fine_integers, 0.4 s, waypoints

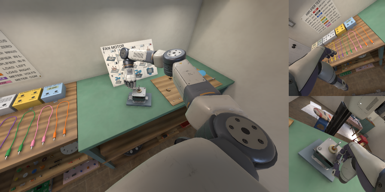R 554 -282 81, -11 1 -99, -87 48 10, 4, tips 17 33 106, 18 61 108, 6 43 74, -10 40 65, -21 39 60. L 381 401 304, 0 0 -100, -100 0 0, 96, tips 15 12 123, 21 -106 124, 4 -106 125, -13 -107 122, -28 -104 102. Base. Camera 115 -46 529, 55 -41 -73, -59 -81 0
55421,-28217,8134,15543,-26255,-922,429,1724,3297,10608,1832,6106,10790,641,4347,7384,-978,4013,6516,-2106,3885,5953,38084,40110,30354,22216,-22201,1,9600,1508,1199,12309,2107,-10566,12423,401,-10621,12530,-1251,-10688,12155,-2813,-10439,10221,0,0,0

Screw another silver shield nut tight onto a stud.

55396,-28374,8095,15551,-26164,-854,397,1726,3310,10689,1832,6099,10782,638,4370,7341,-982,4024,6608,-2090,3960,5870,38042,40017,30400,22219,-22203,1,9600,1508,1198,12309,2107,-10566,12423,401,-10620,12530,-1251,-10688,12155,-2813,-10439,10221,-4,-12,-1
